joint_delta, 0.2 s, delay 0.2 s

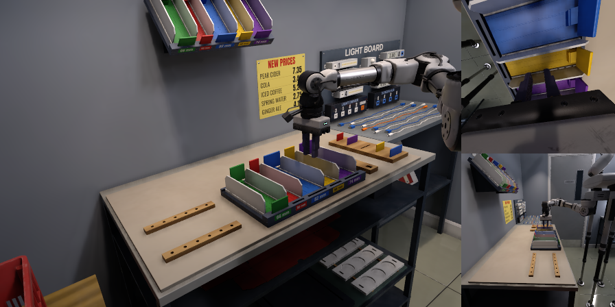R joints 54 101 -84 121 -78 89 -24, 645 58 116, 1 0 -100, 100 3 1, 24. Torso joints 638. Base. Camera -8 740 484, 81 -47 -36, -53 -84 -9

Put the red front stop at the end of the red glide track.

R582484487418479512336500 B500500500
